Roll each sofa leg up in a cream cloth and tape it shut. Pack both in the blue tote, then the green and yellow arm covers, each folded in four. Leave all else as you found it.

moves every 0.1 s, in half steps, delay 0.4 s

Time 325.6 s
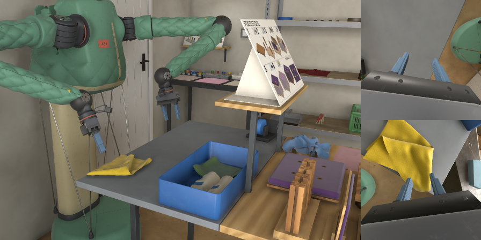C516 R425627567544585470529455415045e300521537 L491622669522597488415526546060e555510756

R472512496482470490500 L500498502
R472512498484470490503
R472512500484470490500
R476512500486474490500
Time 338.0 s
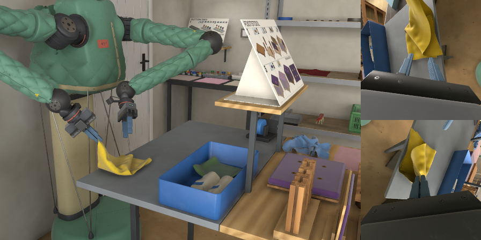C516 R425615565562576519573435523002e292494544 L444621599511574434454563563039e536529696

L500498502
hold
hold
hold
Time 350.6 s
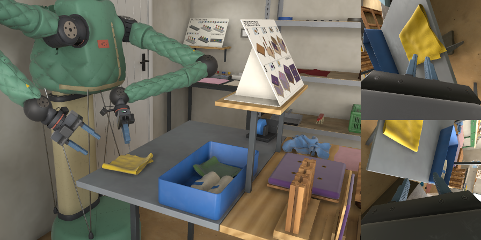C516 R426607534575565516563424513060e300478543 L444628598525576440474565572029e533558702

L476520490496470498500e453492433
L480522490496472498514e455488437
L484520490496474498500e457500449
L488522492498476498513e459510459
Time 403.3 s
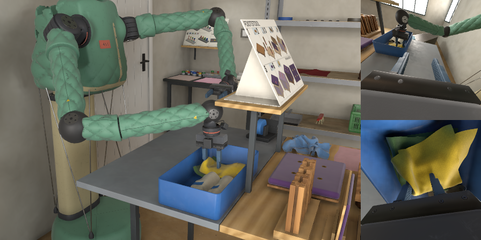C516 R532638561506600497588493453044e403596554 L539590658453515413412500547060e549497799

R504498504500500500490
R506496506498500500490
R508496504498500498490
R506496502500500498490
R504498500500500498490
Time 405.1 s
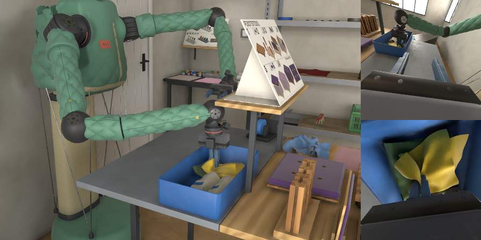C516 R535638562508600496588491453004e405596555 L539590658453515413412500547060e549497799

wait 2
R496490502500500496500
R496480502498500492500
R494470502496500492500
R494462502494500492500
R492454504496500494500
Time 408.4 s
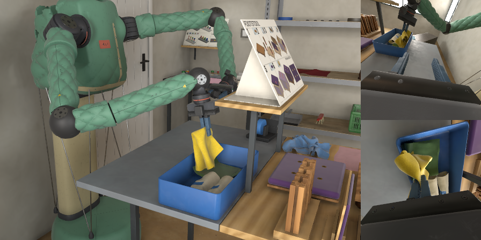C516 R527606566519598490586479454004e397589548 L539590658453515413412500547060e549497799

hold
hold
hold
hold
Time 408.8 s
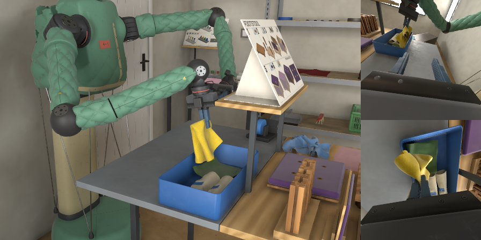C516 R526600567518598490586479454004e399587546 L539590658453515413412500547060e549497799

hold
hold
hold
hold
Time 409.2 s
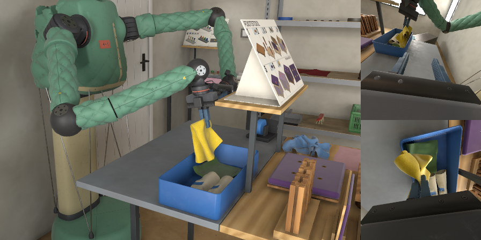C516 R526600567518598490586479454004e399586546 L539590657453515413412500547060e549497799

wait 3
R496494502 L498498500500498502500
R496482502498500498500 L494502504504490510500e502530510
R494466502498500496500 L488506510506482518500e495550540
R492446504496500494500 L488508516508478524500e493550540
R492436506496500492500 L488508516508476526503e494544532
R490432510496500492500e506460480 L488508512508476524500e490552538
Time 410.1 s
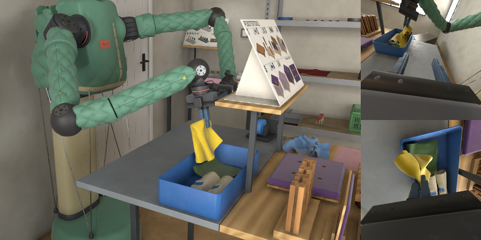C516 R526600567518598490586479454004e399586546 L539590657454515413412499547060e549497800

R484438518496500492500e502456474 L486512512508476524500e485564544
R476448532496500492500 L486512512508476526500e485560542
R469460544496500492500 L488508512508476526500e484554538
R467482560496500494500e496482490 L488510514508476526500e484554536
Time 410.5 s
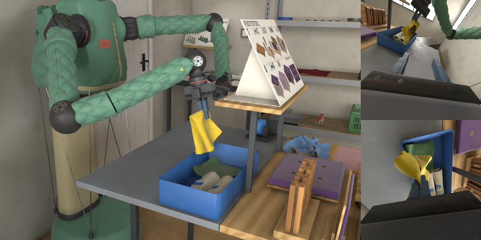C516 R525590568522597488585475455004e398583545 L537592660465513407407482532060e547506810

R471498572498500494500e502484490 L486510514508476526500e480554534
R475514582e516510508 L486512514508474526500e478564536
R479524586e524522518 L488510514508474526500e472570538
R483532582e524504510 L488512512506478524500e474564530
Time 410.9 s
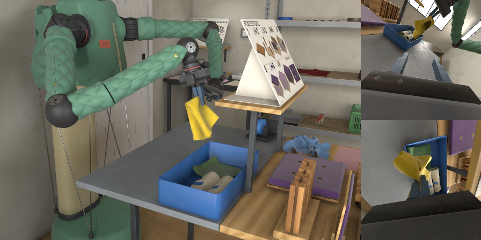C516 R520579574528595485584468455004e397577541 L535595662480514403408462514063e542519822

R487532572e524496506 L488510510506480522500e484540516
R489532566e526510514 L488506510506480520500e502500496
R489540572 L484508510508480522500e514474484
R489546578500500500500 L486510510508476524503
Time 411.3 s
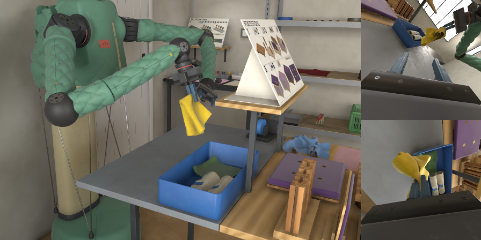C516 R515581591531594484583465456004e397576540 L533598665495517402417445494063e536532833

R487550584 L484514514510474526500
R485552582 L486514516510474528500
R483550574 L486514516510474528500
R479550570 L484514516510474528500
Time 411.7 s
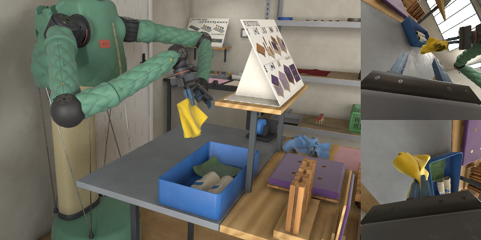C516 R513589607530594484583465456004e402578543 L531600668506522403429432480063e535534835

R473546558 L484514516510474528500
R465546550 L482514516510474528500e506502488
R459544539 L482514516510474528500e504508492
R454542535 L482514516510474528500e508502484
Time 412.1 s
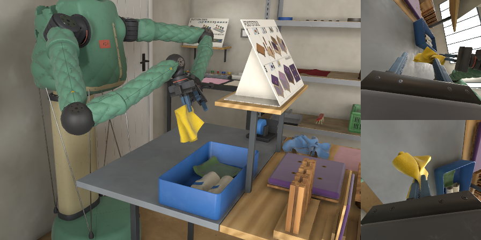C516 R510601625530594483583466456004e407588551 L528604671520531407450421463066e537527832

R452542531500500498500 L484514516508474526500e512496480
R452538525498500496500 L484512514508478524500e510496482
R470520514 L490508508506486514500e508498486
hold
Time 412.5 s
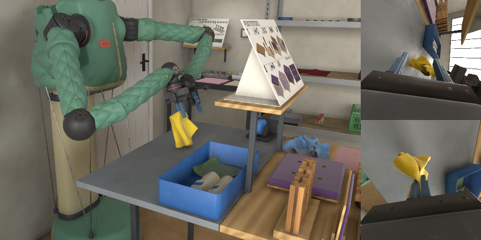C516 R503612636530594484583466456004e406595555 L525608675529542414476416451066e538527830

R498498500
hold
hold
hold
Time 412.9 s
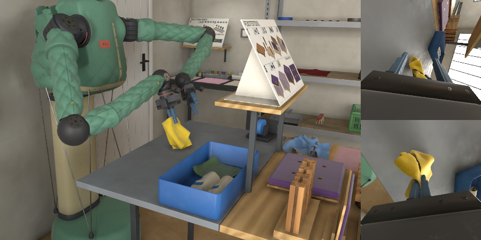C516 R495619642532593483582464456004e401600557 L522610678534552422499417444066e539526828

R496498496 L494496498
hold
L496496498
R498496500
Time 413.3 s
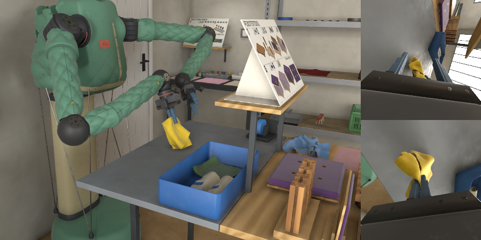C516 R495620642532593483582464456004e401600557 L522611678535552422499417444066e540526827

hold
hold
hold
hold
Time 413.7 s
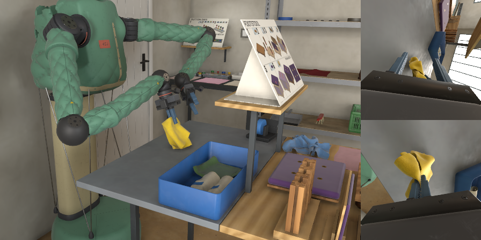C516 R495620641532593483582464456004e400600556 L522610678535552422499417444066e540526827

R476518510498500496500 L492504506504490512500
R456538521496500492500 L484512514508480524500
R446546527494500488500 L480514518508474528500
R448542527492500484500 L480514516508474526503
R450542525490500482500 L480514516510474526500
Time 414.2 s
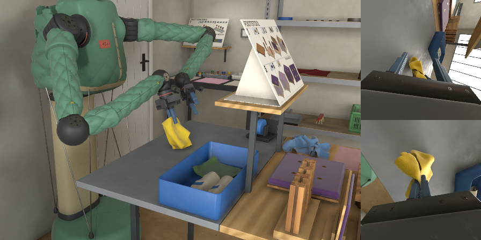C516 R494620641532593483582463456004e400600556 L522611678535552422500417444066e540526827

R452538523490500480500 L482514516510476526500e512490474
R454536523488498480500 L482514516510476526500
R456532523488500480500 L482514516508476526500
R458526521490500480500 L480514518508476526500
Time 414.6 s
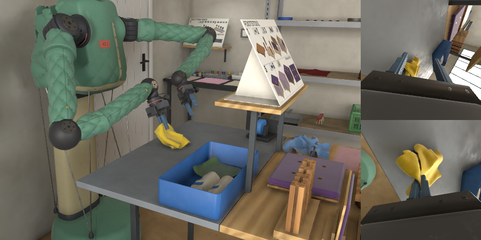C516 R483630647541589478578454458004e392605558 L518614682536564432527423442066e541527825

R460522519490500480500 L480512518510476526500
R464518518490500482500 L480512516510476526500
R472512514492500488500 L480512514508478524500
R482508508496500494500 L480512514508478524500
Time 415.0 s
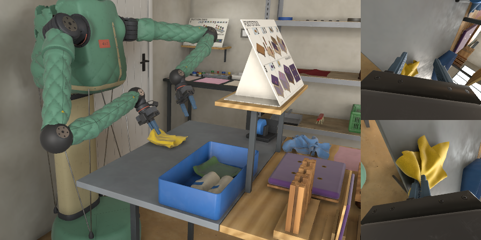C516 R474638652553579471570439462004e383609560 L515618685534575443552435445069e542526822

L482512514508480522500
L486506508506488514500
L494500502
Le504492492
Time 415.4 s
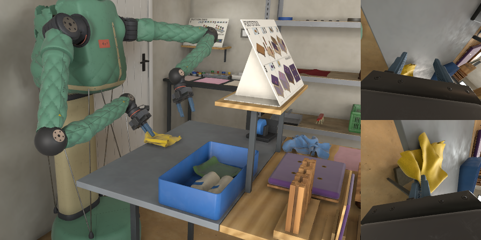C516 R467641656562571467563430467004e376613563 L511621689528584453573450453069e543527820

hold
hold
hold
hold
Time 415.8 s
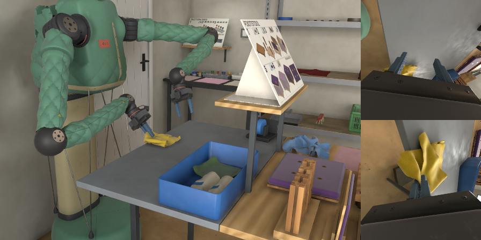C516 R467642656562571466563429467004e376613563 L509622690523588458580458457069e543527819

hold
R500500500 L498500502
hold
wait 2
R494500500500500498510
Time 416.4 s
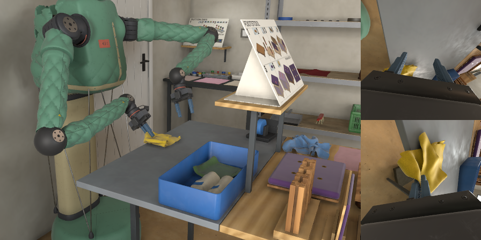C516 R467642656562571466563429467004e376613563 L509622690524588458580458457069e544526819

R492504502500500498524
R490506504
R488504504500500500530
R488504504
R490504504
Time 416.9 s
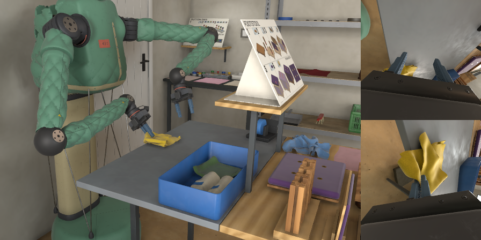C516 R467642656562571466562429467004e376613563 L509623691524588458580458457069e543526819

hold
R496498500
hold
hold
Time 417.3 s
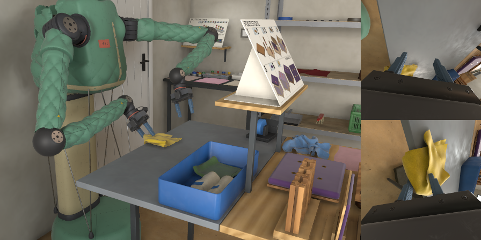C516 R465644657562571466562429467040e374614564 L509623691524588458580458457069e543526819

R496496500500500500520 L490498490504498502500
R494496498500500500540e508494494 L480500480510498506496
R494498494 L476500470514498508500
R494500488500500500529 L474500468516498508493
R490500480 L468502466518498510500e529486408
R484500472 L464504464520498512497
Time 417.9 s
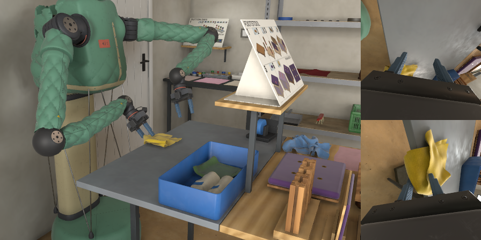C516 R465644657562571466562429467040e374614564 L508623690523588459580459457069e544526818

R478502466 L464506462520498512500
R476506466500500500494 L464510462520498512497
R480512474 L464514466520496512500
R488514486500500500484 L466514470520498512497
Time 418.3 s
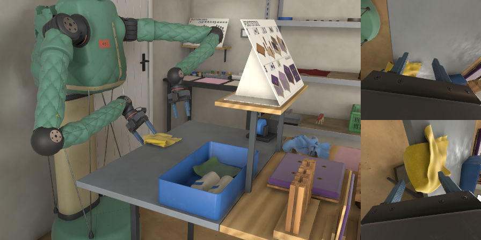C516 R464644655562571466562429467085e373612562 L503624684517594470583470454062e550524801

R494514492 L470518474518498510500
R500512498500500500488 L472520478516498508497e505508432
R504506500 L476520486514498508500e501506440
R506502500 L482518490512498508500e501510460
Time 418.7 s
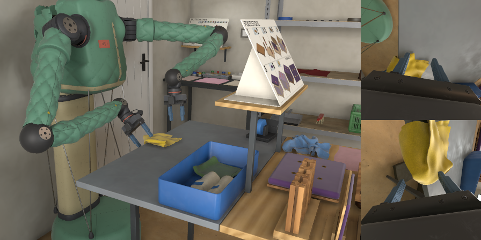C516 R460645648562571466562429467085e365608557 L497626676510598483586483452056e554524781

R504500500 L488510496
hold
hold
hold
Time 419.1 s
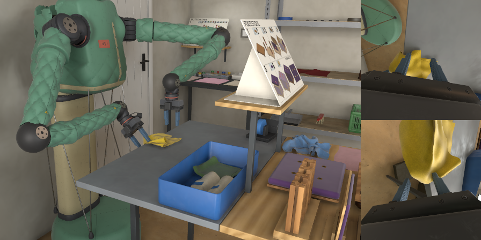C516 R459649646562571466562429467057e364607556 L490631670502600497588497453050e555526766

hold
hold
L500498504
hold
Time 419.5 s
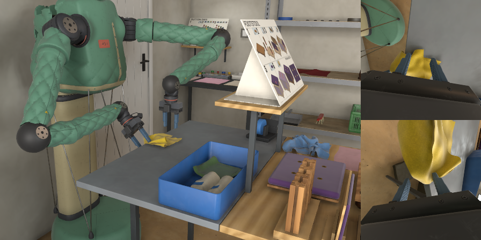C516 R460649646562571466562429467057e364607556 L489632669500600500588500453050e555527763

hold
L500498502
hold
R500498502500500500487 L500500502500500500496
R504494502 L500506500502496500500
R508492500500500500480 L500514498502492502490
R508492500 L502524496502488504500
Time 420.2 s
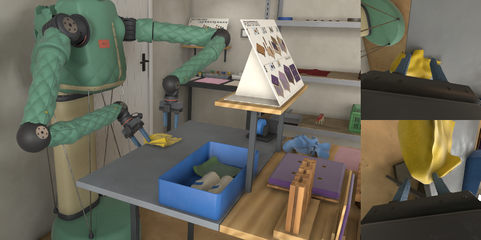C516 R460649646562571466562429467057e364607556 L489633669500600500588500453050e555527764

R504494502500498502490 L504528498502486504496
R506488502500498502490 L502526500502488504500
R504488502500500504490 L500526500502490504500
R502486500500500502490e514492494 L500522500
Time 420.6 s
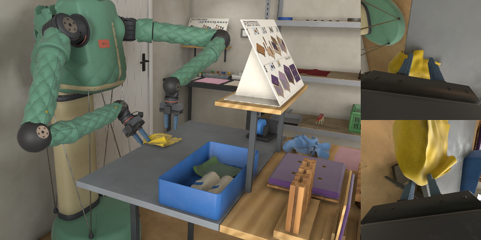C516 R461647646563570466561428467032e365606556 L489635669499600501590502457040e555528763

R502486500500500500493 L500516502
R502484500500500500494 L498510502500498500500
R504486500500500500495 L498508502
R502492500
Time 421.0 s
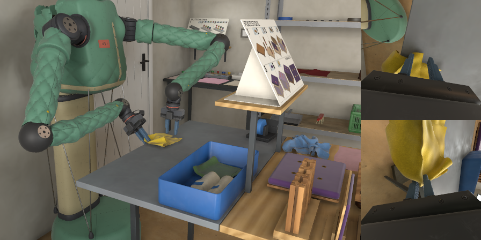C516 R462644646562570466562429467013e366606556 L490642668495600503593505465036e554534763

hold
hold
hold
hold
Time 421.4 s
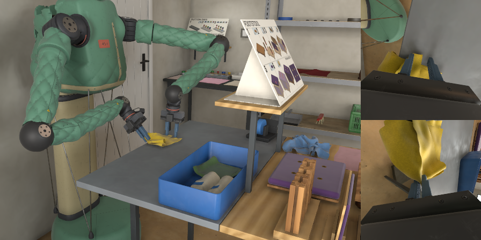C516 R463642645562571467562429467007e367605555 L490644668495600503594505466036e554536763

hold
R500498504
hold
R500498504
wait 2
L496500502498500500493
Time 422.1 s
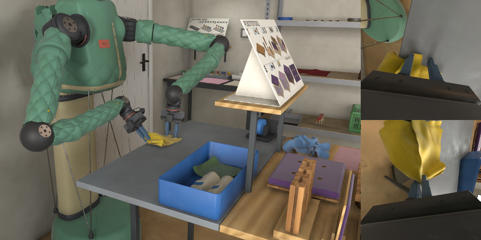C516 R463642646562571467562429467007e367605555 L490644668495600503594505466036e554536763

L492500504498500500486
L492500506
L494500504500500500493
L492500504
L490500504500500498494
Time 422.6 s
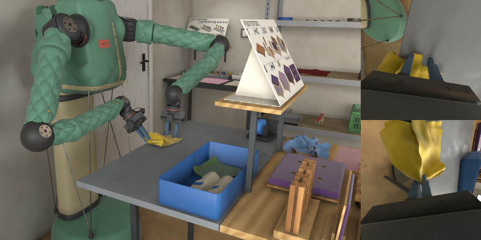C516 R463642646562571467562429467007e368606555 L490644668495600502594505465036e554536763

L490500506e500498490
L492500506500500500495
L492500506
L492500506
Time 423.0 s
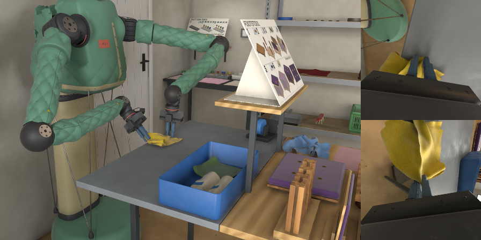C516 R463642646562571467562429467007e368606555 L488644669495600502594506466015e554537763

L494500504
hold
hold
L502494500500502500500
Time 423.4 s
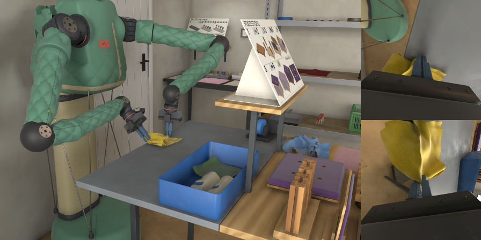C516 R463642646562571467562429467007e368606555 L487644669495600502594505466002e554536762

L506486498500506500500
L512480492500508500500
L514478486500512500500
L518482480500516500500
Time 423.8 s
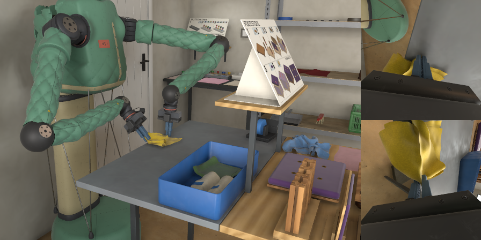C516 R463642646562571467562429467007e368606555 L486644670495600502594505465002e554537762

L520486476500518500500
L522490472500518500500
L518494472500518500500
L514496478500516498500
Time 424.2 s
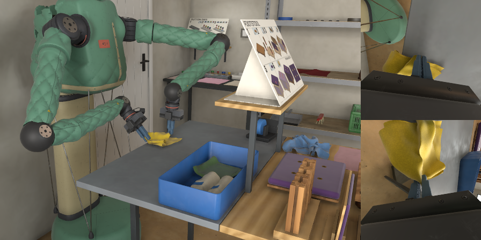C516 R463642646562571467562429467007e368606555 L489641667495600502591506458002e554533761

L512498482498514498500
L506498492498508500500
hold
hold
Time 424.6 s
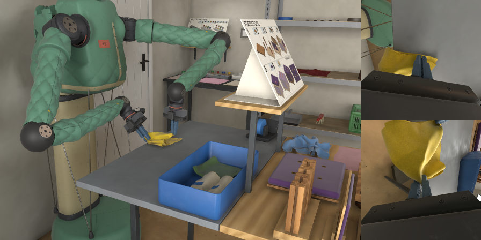C516 R463642646562571467562429467007e368606555 L494639661495600503584506446002e555530757

hold
L504500502
L510502504e500494498
L512504508e500496502
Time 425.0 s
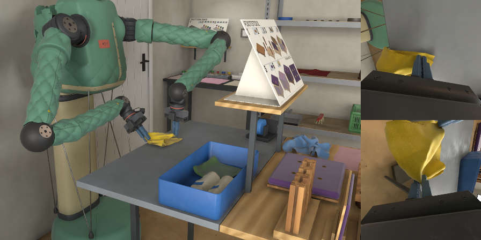C516 R463642646562571467562429467007e368606555 L495639659496600503581505442002e555530755

L512504508e500502506
L510504508e500510510
L508500506e500502504
Le500500500
hold
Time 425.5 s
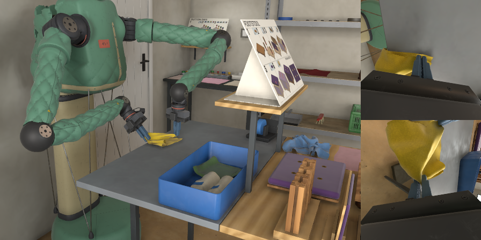C516 R463642646563571467562429467007e368605555 L497640659496600503581505442002e555529756

L500498502
hold
L500496502500500500512
L504496500
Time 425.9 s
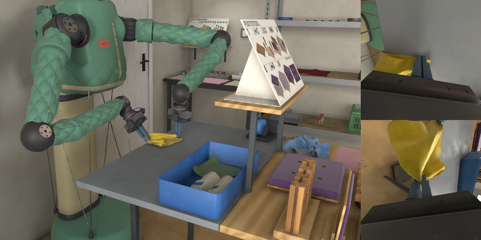C516 R463642646563571467562429467007e368606555 L499641660496600503581505442002e555529757

L508498498500500500518
L510494496
L510488496500500500506
L508480498
L504472502500500498506
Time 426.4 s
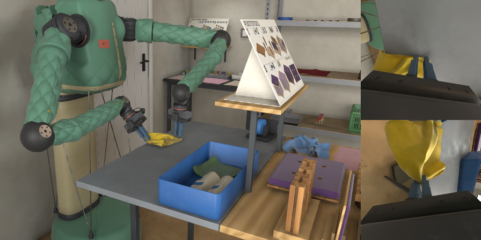C516 R463642646562571467562429467007e368606555 L499641660496600503581505442014e555529757

L500468504496500494500
L496466506490498490505
L488466508486498486500
L482466510486498482506
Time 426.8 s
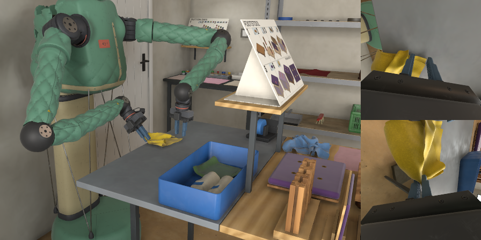C516 R463642646562571467562429467007e368606555 L501639659495600503581506442032e555527757

L476466514484498480500
L470470518482498478505
L466476522482498478500
L460480521480498478505e498514496
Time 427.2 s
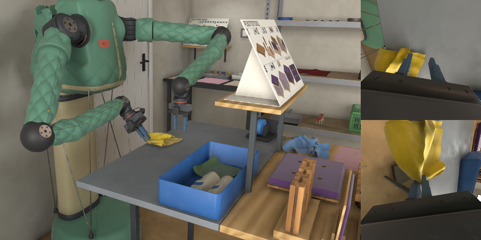C516 R463642646563571467562429467007e368606555 L501632660503600497582496443043e555524760

L460486521480498478500e498522492
L458490521482498478506e498528484
L462494520484498480500
L466496518484498482505
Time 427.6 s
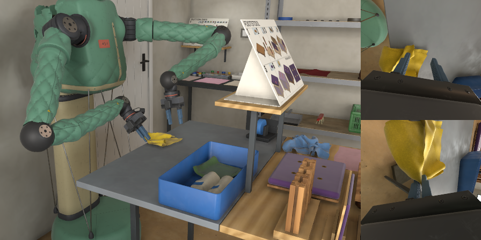C516 R463642646562571467562429467007e368606555 L495626663519597485581476446054e555523762

L468498516486498484500
L474496514488498486500
hold
L496498504
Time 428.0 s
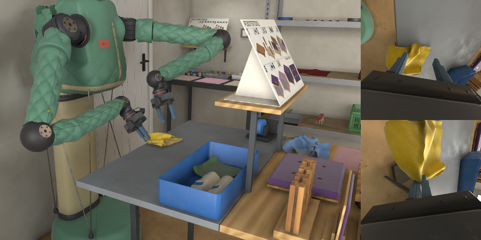C516 R463642646562571467562429467007e368606555 L486624667534590473576456452065e555529759

hold
hold
L488512506496500496503
L476526508494500492506
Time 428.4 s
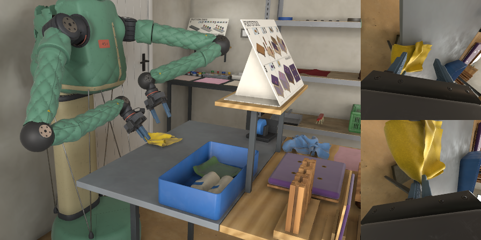C516 R463642646562571467562429467007e368606555 L481623669543584466572446457070e554536756

L468540510492500490500e488552470
L468546508490498488509e484560466
L470552506488498486500e480568468
L476552502488498488512e480562474
L486546498490500490500e480552484
